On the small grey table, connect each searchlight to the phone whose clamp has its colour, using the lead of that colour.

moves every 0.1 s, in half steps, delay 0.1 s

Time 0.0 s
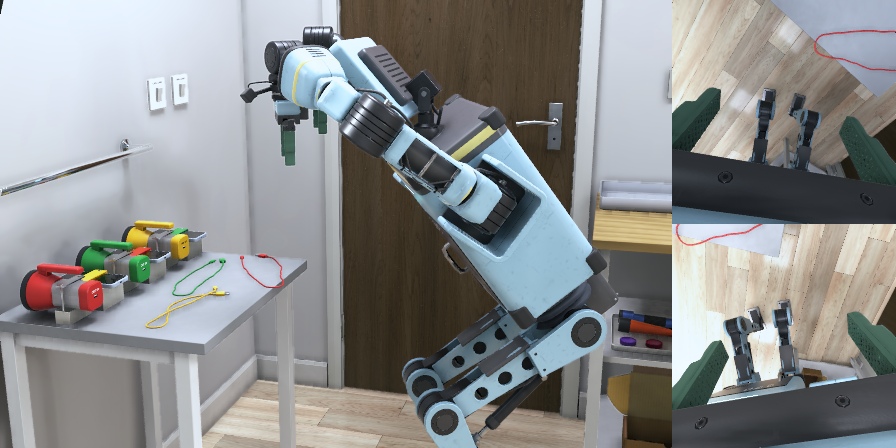C514 R488573781501600499489501599110e503555847 L473580705501600500489500599110e515553647

hold
B501501500
B502504500
B505508500
B508511500
B510515500
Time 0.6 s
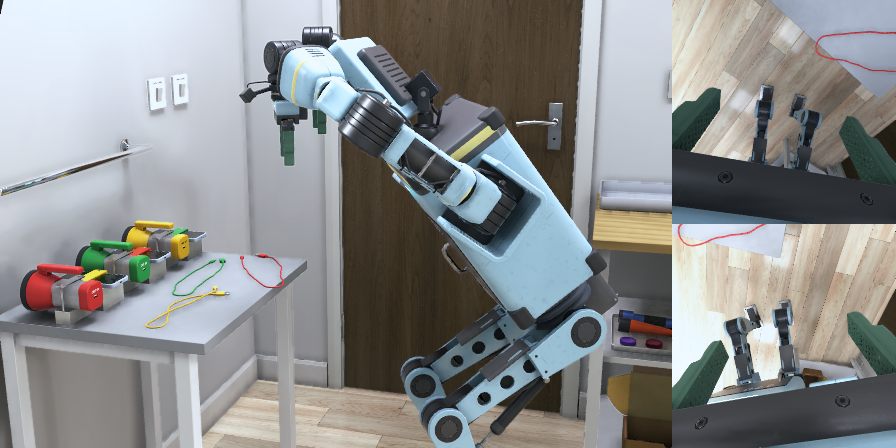C514 R488573780501600499489501599110e503555845 L472580703501600500489500599110e514553646

B512519500
B514522500
B516525500
B518528499
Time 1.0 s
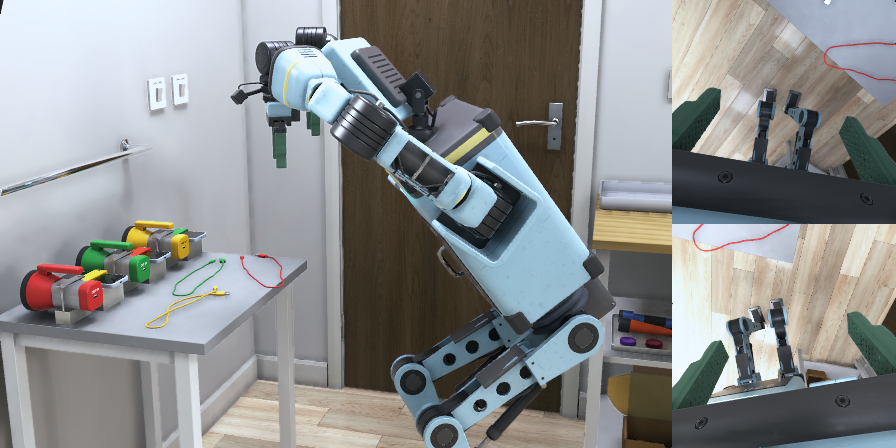C514 R484573771501600499489501599110e498555837 L468580695500600500489500599110e510553637

B520530499
B521532500
B522534500
B523536500
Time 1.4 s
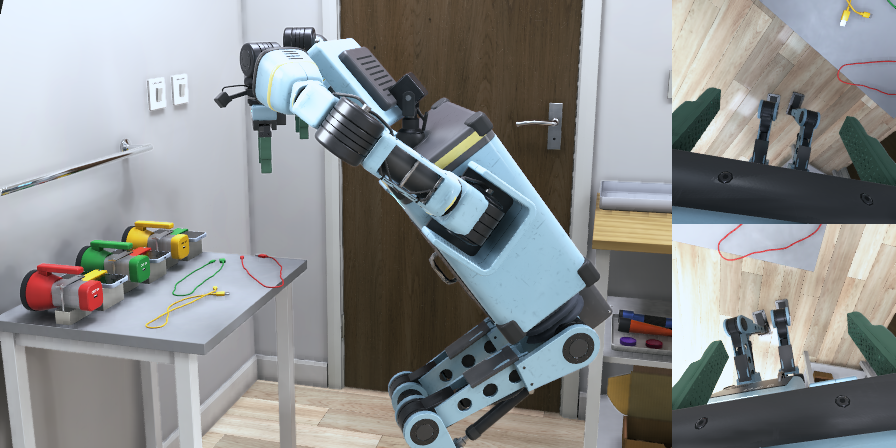C514 R476573756501600499489501599110e490555819 L460580679501600500489500599110e501553620

B524538499
B525539499
B525538500
B525538500
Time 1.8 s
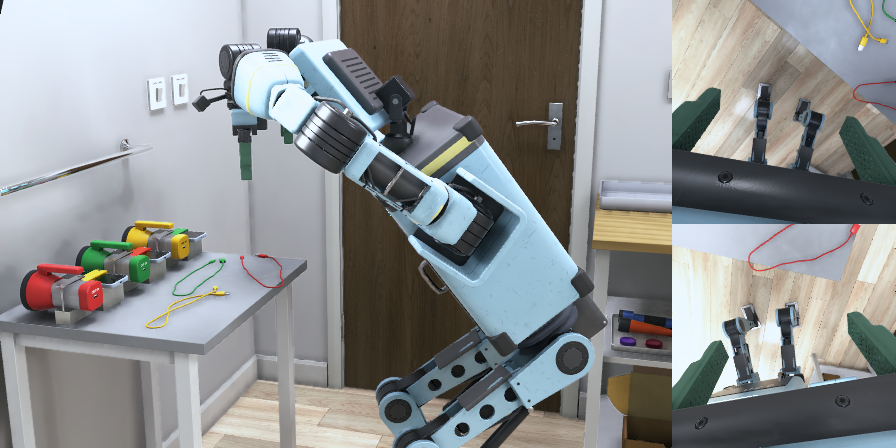C514 R468573740501600499489501599110e483555806 L452580664501600500489500599110e494553606

B525539500
B525538500
B524537500
B523535499
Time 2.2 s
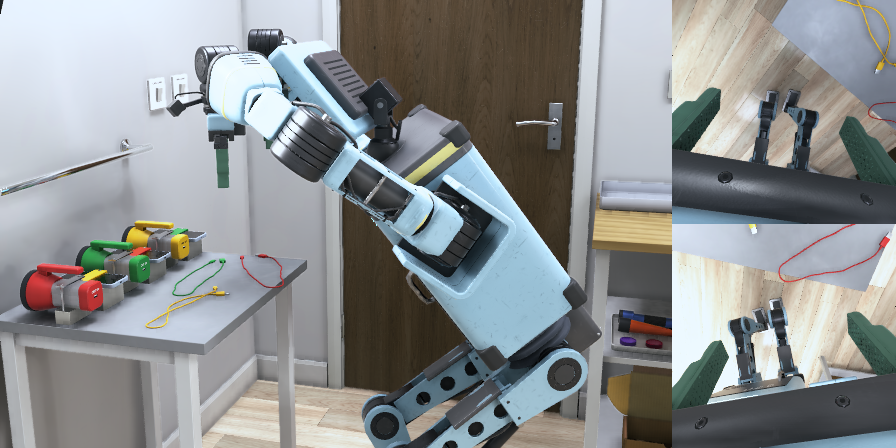C514 R458573720501600499489501599110e472555784 L442580644501600500489500599110e483553584

B522534499
B520531500
B519529500
B517526500
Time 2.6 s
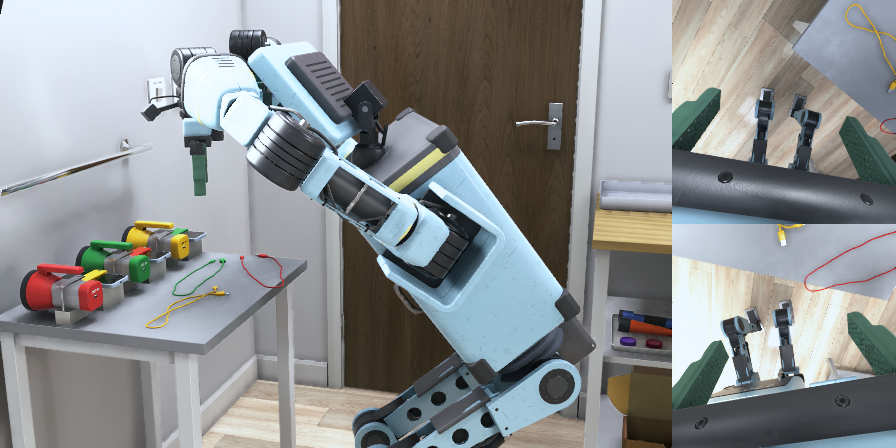C514 R451573707501600499489501599110e467555772 L435580630501600500489500599110e477553573

B515524500
B513520500
B512517499
B509513499
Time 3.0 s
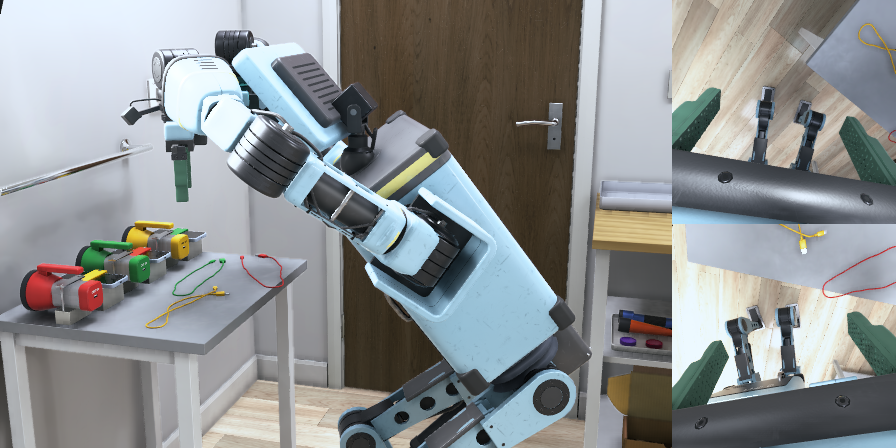C514 R445573695501600499489501599110e460555759 L429580618501600500489500599110e471553560

B506510500
B504506500
hold
hold
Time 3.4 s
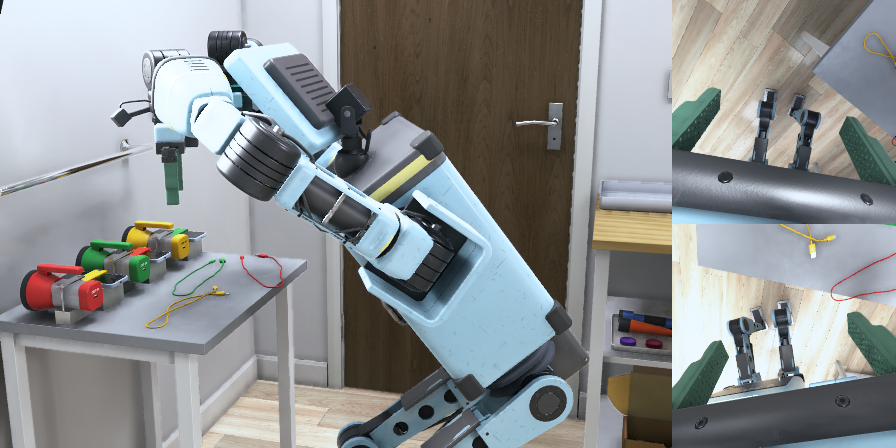C514 R443573691501600499489501599110e459555756 L427580614501600500489500599110e469553557

hold
hold
hold
hold
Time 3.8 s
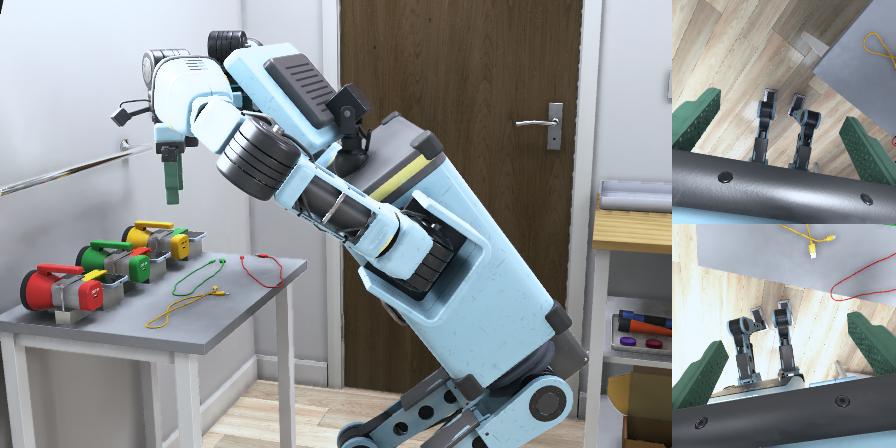C514 R444573691501600499489501599110e459555757 L427580615501600500489500599110e469553557

hold
R494522510500512500460
R489544520500522500460
R483558525500530500460
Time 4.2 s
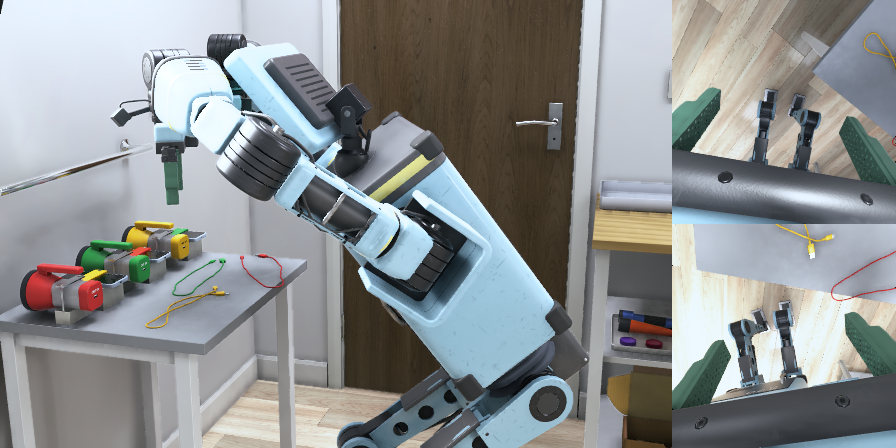C514 R442578693501600499497501600091e459558759 L427580615501600500489500599110e469553557

R483562527500536500460
R483564527500538500460e512528537
R483564527500538502460e515526535
R483564527500538502473e511532532
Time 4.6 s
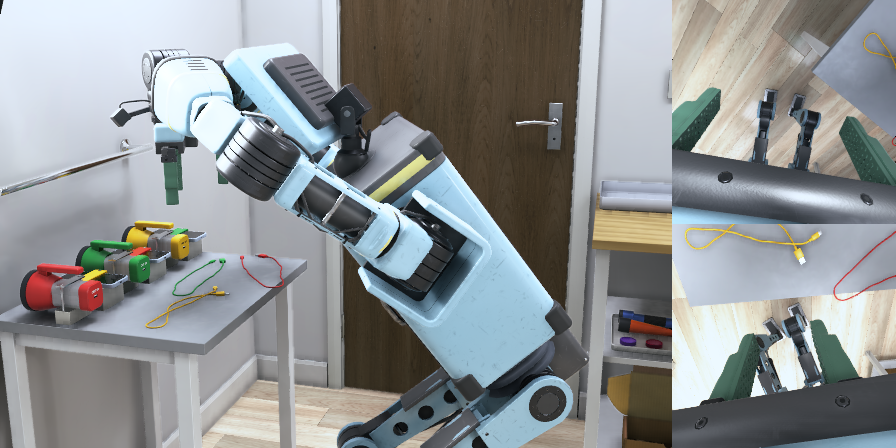C514 R439592699500600499525500597033e461564767 L427580615501600500489500599110e469553557

R483566527500538500500e511532530
R483564525500536500500e511530528
R483564525500536500500e511530526
R483564525500538500500
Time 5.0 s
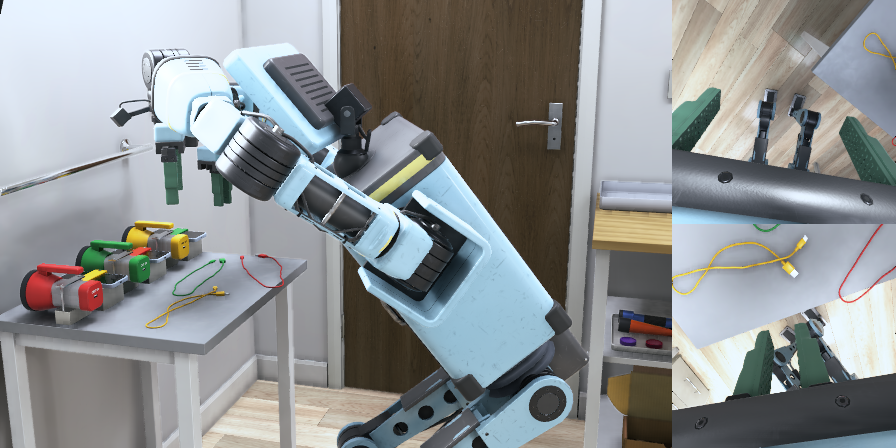C514 R435604704500600500548500588021e463570772 L427580615501600500489500599110e469553557

R483566525500538500500
R483564525500536500500
R485566525500536502500
R485566523500538502500
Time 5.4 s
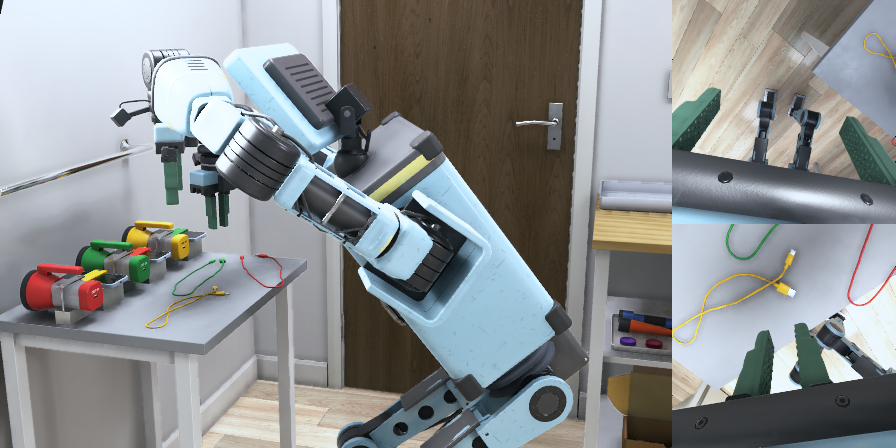C514 R432621710500600500573500569021e465579778 L427580615501600500489500599110e469553557

R485566523500538500500e511524517
R485566523500536500500e509522512
R485566521500536500500e509524514
R487568519500538500500
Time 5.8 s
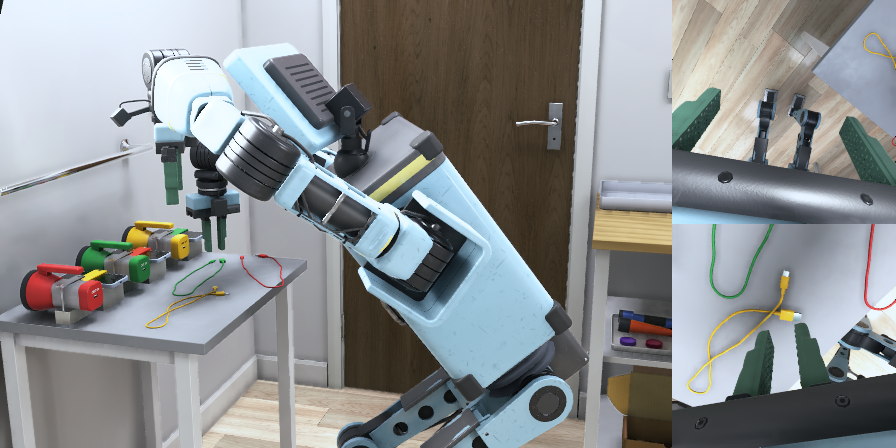C514 R429634715500600500587500549021e467583780 L427580615501600500489500599110e469553557

R489568518500538500500
R491560514500536502500
R494550510500532502500
R496534504500524500500
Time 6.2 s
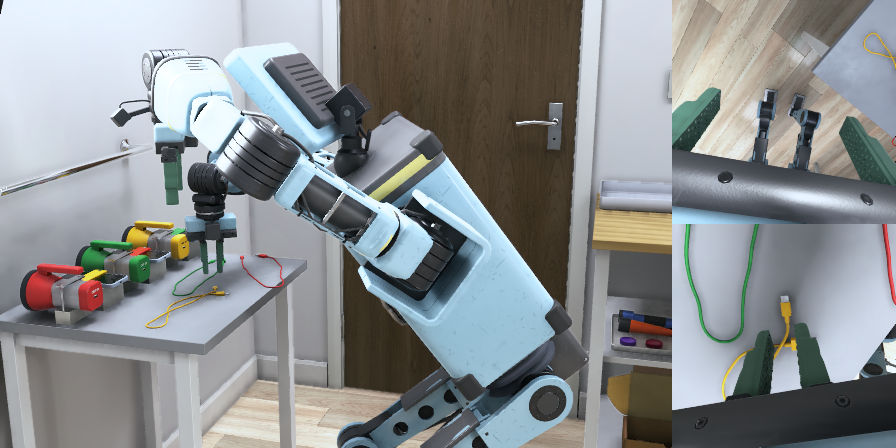C514 R427647718500600500597500523021e468588782 L427580615501600500489500599110e469553557

R498520502500514500500
hold
hold
hold
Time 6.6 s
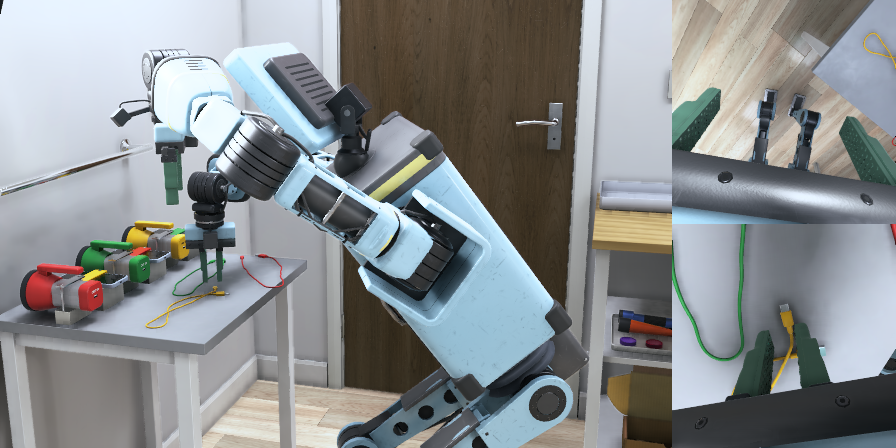C514 R426651719500600500599500514021e468590782 L427580615501600500489500599110e469553557

R504512504490498500500
R508526506484498497500
R506526506488500497500
R502520502496500500500
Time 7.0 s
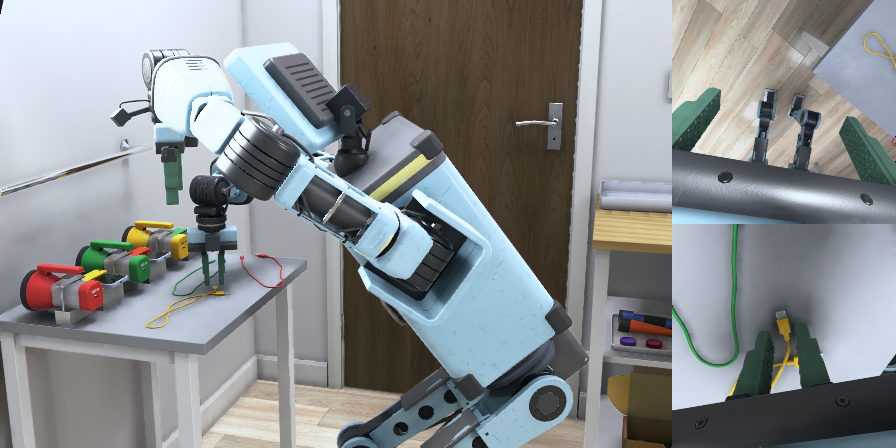C514 R427655720501600493599500515021e471592785 L427580615501600500489500599110e469553557

R500512500
hold
R500502500
R500500500500500500479
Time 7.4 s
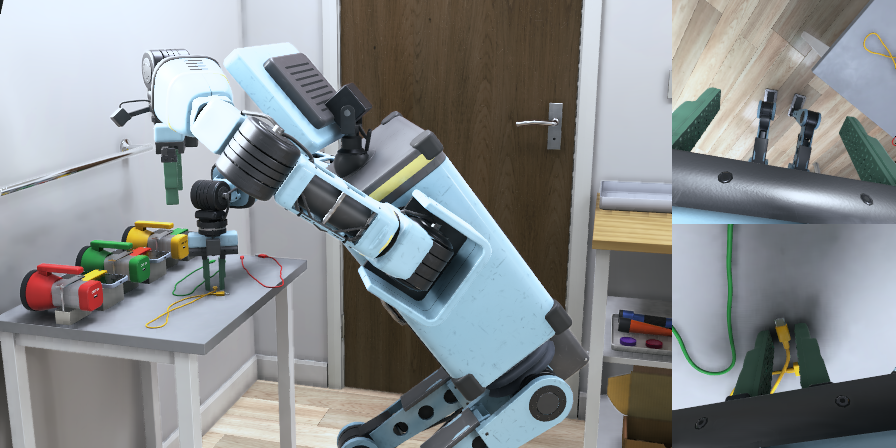C514 R427657720501600493599500515021e471594785 L427580615501600500489500599110e469553557

hold
hold
hold
hold
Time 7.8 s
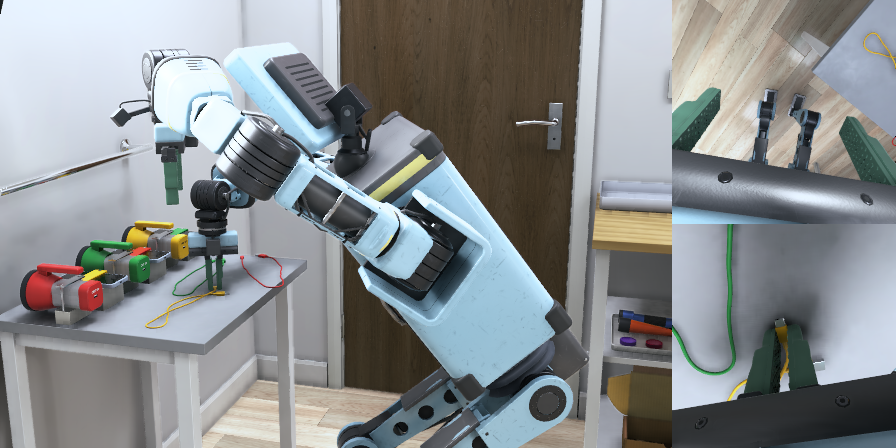C514 R427657720501600493599500515009e471594785 L427580615501600500489500599110e469553557

hold
R498486498500498500500
R496470496500494500500e494484496
R490460490502482500500e488478489
